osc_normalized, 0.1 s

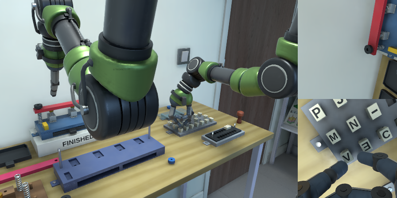R 498 -234 52, -1 -8 -100, -44 -90 7, 0, tips 0 -8 145, 12 21 146, -12 -22 98. L 636 222 302, 83 0 -55, -55 0 -83, 126, tips 0 75 145, 12 -74 147, -12 -74 147. Base. Camera -135 384 471, 77 -55 -34, -58 -82 2

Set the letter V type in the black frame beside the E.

[0.000, 0.000, 0.000, 0.000, 0.000, 0.000, 1.00, 0.000, 0.000, 0.000, 0.000, 0.000, 0.000, 0.000, 0.000, 0.000, 0.000, 0.000, 0.000, 0.000, 0.000, 0.000, -1.00, 0.000, 0.000, 0.000, 0.000, 0.000, 0.000, 0.000, 0.000, 0.000, 0.000, 0.000, 0.000]
